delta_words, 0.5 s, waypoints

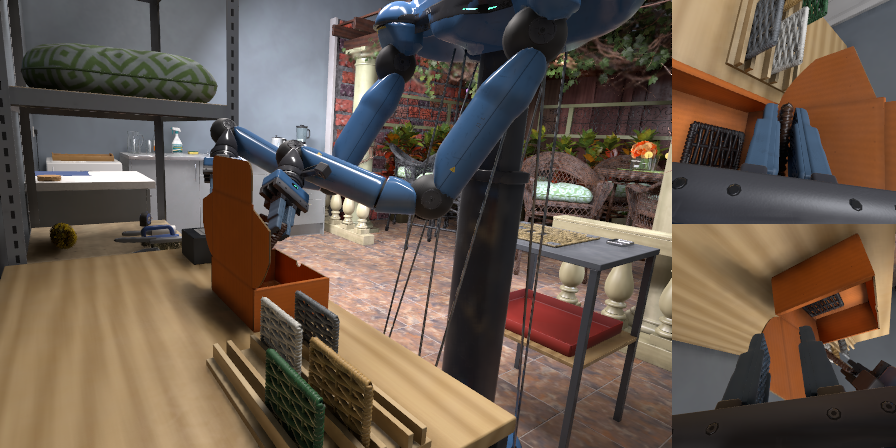R -269 166 998, 14 75 -64, 98 0 21, 30. L -100 174 767, -1 58 -82, -65 -63 -43, 14. Base. Camera 346, 1 20 98, 100 -5 0

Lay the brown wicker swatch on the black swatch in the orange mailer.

R right 0 L left 5 down 35 away 5 tipaway 1 tipright 2 close 7 B500500500
